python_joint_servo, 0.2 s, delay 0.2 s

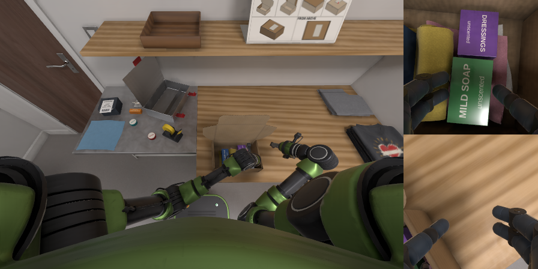R joints 49 -9 133 49 -108 84, 387 -422 136, 37 -21 -91, -50 -87 0, 53, tips 0 -35 145, 12 35 146, -12 35 147. L joints -62 11 95 5 -63 145, 363 -248 42, 32 0 -95, 0 -100 0, 53, tips 0 36 145, 12 -35 147, -12 -34 147. Torso joints 613. Base. Head 0 60. Camera 99 -2 802, 50 0 -87, 0 -100 0
right.servo_j([0.849, -0.152, 2.318, 0.848, -1.880, 1.474])
right.gripper.move(0.053)
right.move_thumb(0.000, -0.035, 0.145)
right.move_index(0.012, 0.035, 0.146)
right.move_middle(-0.012, 0.035, 0.147)
left.servo_j([-1.086, 0.197, 1.658, 0.090, -1.101, 2.527])
left.gripper.move(0.053)
left.move_thumb(0.000, 0.036, 0.145)
left.move_index(0.012, -0.035, 0.147)
left.move_middle(-0.012, -0.034, 0.147)
torso.move(0.613)
base.move(0.000, 0.000, 0.000)
head.move(0.001, 1.048)

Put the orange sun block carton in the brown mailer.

right.gripper.move(0.054)
left.servo_j([-1.076, 0.196, 1.870, 0.063, -1.308, 2.570])
left.gripper.move(0.054)
head.move(-0.001, 1.048)
